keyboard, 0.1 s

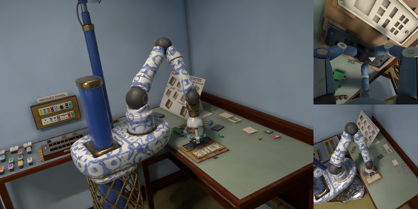R 130 713 1322, 2 100 1, -89 2 -46, 41, tips 0 -28 132, 25 12 132, -26 12 133. Base. Camera 760, -4 34 94, 99 13 0

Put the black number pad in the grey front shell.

> a4 f4 w1 x15
